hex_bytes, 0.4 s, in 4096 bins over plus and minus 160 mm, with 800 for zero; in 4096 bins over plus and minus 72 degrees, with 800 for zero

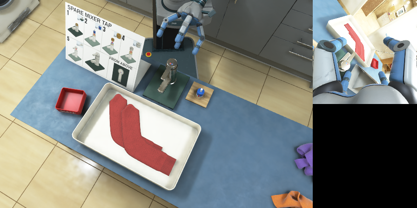R 84 750 582, -45 45 -77, -89 -17 42, 136, tips 0 -77 157, 78 0 157, 0 78 157, -78 0 157. Base. Camera 1057, 0 92 39, 100 0 0

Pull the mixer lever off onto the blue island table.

6A77C99338FA5486506088008C28067488008068007488068B8800806800800800
